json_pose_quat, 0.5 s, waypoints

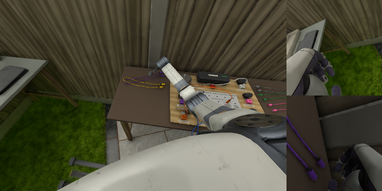R 680 -438 857, -1 -52 -86, 100 -3 0, 7, tips 18 31 106, 18 63 108, 7 44 74, -9 40 66, -22 40 59. L 390 469 1137, 0 0 -100, -100 1 0, 10, tips 17 -29 107, 18 -65 108, 6 -43 74, -10 -40 66, -21 -40 59. Base. Head -22 55. Camera 117 -27 1475, 53 -22 -82, -38 -93 0
{"right": {"position": [0.680, -0.438, 0.857], "rotation": [0.187, 0.690, 0.672, -0.192], "gripper": 0.007, "thumb": [0.018, 0.031, 0.106], "index": [0.018, 0.063, 0.108], "middle": [0.007, 0.044, 0.074], "ring": [-0.009, 0.040, 0.066], "little": [-0.022, 0.040, 0.059]}, "left": {"position": [0.390, 0.469, 1.137], "rotation": [0.002, -0.705, 0.709, -0.001], "gripper": 0.010, "thumb": [0.017, -0.029, 0.107], "index": [0.018, -0.065, 0.108], "middle": [0.006, -0.043, 0.074], "ring": [-0.010, -0.040, 0.066], "little": [-0.021, -0.040, 0.059]}, "base": [0.000, 0.000, 0.000], "head": [-0.387, 0.959]}

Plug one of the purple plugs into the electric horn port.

{"right": {"position": [0.683, -0.437, 0.857], "rotation": [0.187, 0.691, 0.672, -0.192], "middle": [0.007, 0.044, 0.073], "ring": [-0.009, 0.041, 0.066]}, "left": {"index": [0.017, -0.064, 0.108]}}
